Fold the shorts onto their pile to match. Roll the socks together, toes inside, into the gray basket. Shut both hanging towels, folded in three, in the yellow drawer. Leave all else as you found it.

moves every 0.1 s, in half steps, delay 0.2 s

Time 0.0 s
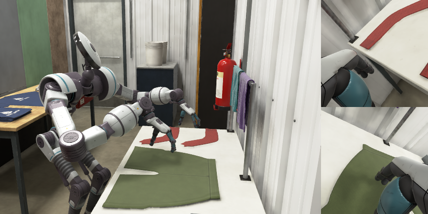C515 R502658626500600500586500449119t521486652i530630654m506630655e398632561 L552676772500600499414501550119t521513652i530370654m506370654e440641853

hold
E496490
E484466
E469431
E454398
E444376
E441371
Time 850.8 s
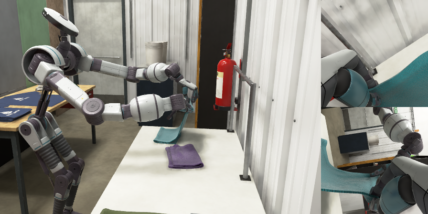C515 R545622681565558549466464587000t520550653i531564655m506562653e412606616 L552621729508600499401508513000t521455654i530438655m507438653e444587819

R530546493500514512500 L532546501
R528546492500512510500 L530546501502500502500
R526544492500512510500 L528544500502500502500
R522544492498512510500 L524544502502500504500
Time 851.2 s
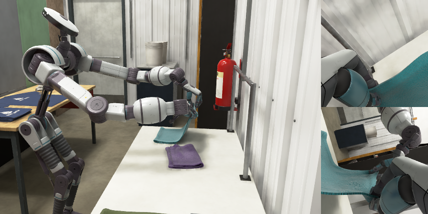C515 R552631680564562545476461589000t520550653i531564655m506562653e416605621 L559630729505600499401505513000t521455654i530438655m507438653e446589813

R520542494498510508500 L522542500
R518540494498510508500 L520542502500500502500
R518538492498510508500 L518540502500500502500
R516536494498510508500 L516538502
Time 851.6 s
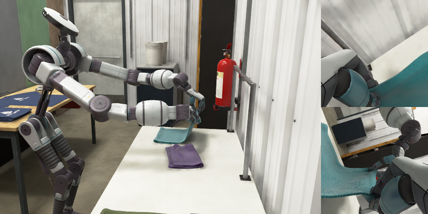C515 R556639680563566541484459590000t520550653i531564656m506562653e419605627 L563638728503600500401503513000t521455654i530438655m507438653e447591807

R514536494498508506500 L516536502502498502500e504500478
R512536494498508506500 L514534502
R512530494498506506500 L512528502502498502500
R506520494 L506522504500500502500
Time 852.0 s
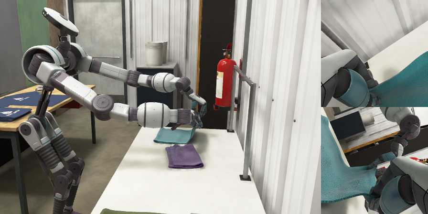C515 R559646680562569537491459591000t520550653i531565656m506562653e421605631 L566646728501600500401501513000t521455654i530438655m507438653e447593802

hold
R500504494498502500500
hold
hold
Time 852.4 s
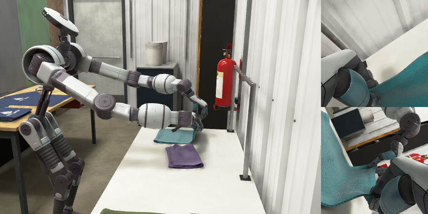C515 R561650680561570536494459591000t520550653i531565656m506562653e423604634 L568649728500600499401500513000t521455654i530438655m507438653e447593799

R494494496496498498500 L496492504
R488484496496492496500 L490482506502498498500
R484476496494488494500 L484474506500500496500
R482472496494488494500 L482474506500500494500
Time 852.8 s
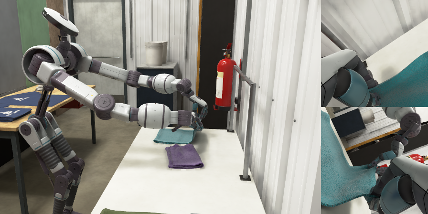C515 R560649680562570536492460591000t520550653i531565656m506562653e422604634 L567648728500600499401500513000t521455654i530438655m507438653e447593800

R480474496494486494500 L482474508
R480476496494486492500 L480474508500500496500
R478480496494484492500 L478476508500500494500
R476482496492484492500 L476480508500498494500
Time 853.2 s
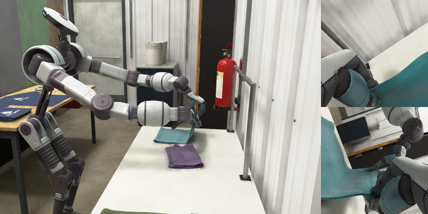C515 R557643680561568540482463591000t520550653i531565656m506562653e421603630 L563642728504600499401504513000t521455654i530438655m507438653e446593805

R472482498492482492500 L474482508500498494500
R470482497492480490500 L472482508500500494500
R468486497490480490500 L468484509500500494500e487502540
R466486497490478488500 L466484509500500494500e485500542
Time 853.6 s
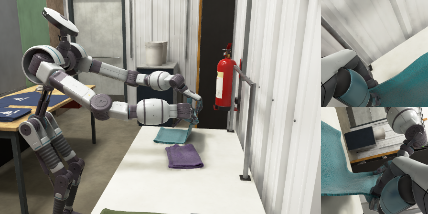C515 R552639681561566544470469590000t520550653i531564656m506562653e420603627 L559638728509600499401509513000t521455654i530438655m507438653e444594812

R464486497490478488500 L464484509498500492500
R462488497490476488500 L462486509498500492500
R460492497488476488500 L460490511500498492500
R460494497488476486500 L458494509500498492500
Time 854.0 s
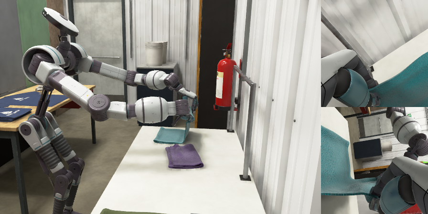C515 R545636681560563549454477586000t520550653i531564656m506562653e418603623 L552634729514599498402515513000t521455654i530438655m507438653e441595820

R460498497488476486500 L460496509500500490500
R458500495488476486500 L460498509498500490500
R458502497488476486500 L458502511498500488500e475512540
R458506497488476486500 L458504511498498488500
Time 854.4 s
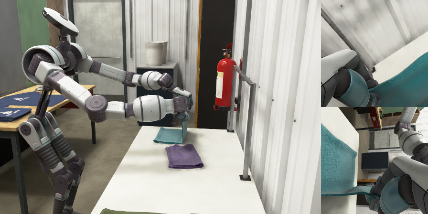C515 R537634682558561554439489579000t519550653i531564655m506562653e416603618 L544633730521598497403521513000t521455654i530438655m507438653e437598827

R458508497488476484500 L456508511500498488500
R458510497488476484500 L456510509500500486500
R456512497488478484500 L456512509500500486500
R458514497488478486500 L458514511498500486500
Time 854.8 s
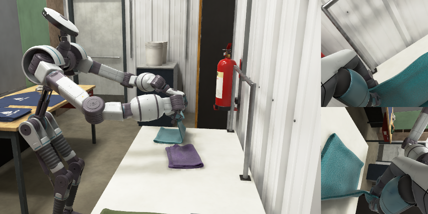C515 R529635683556558559427501568000t519551653i531564655m506562653e412604614 L535634731529596496405530512000t521455654i530438655m507438653e432601834

R458516497486476486500 L458514511498500486500e469518531
R460516497486476486500 L460516511498498486500e470518530
R462518497486476486500 L460520509498498486500e470520525
R464520497488478486500e486508488 L462524509500498486500
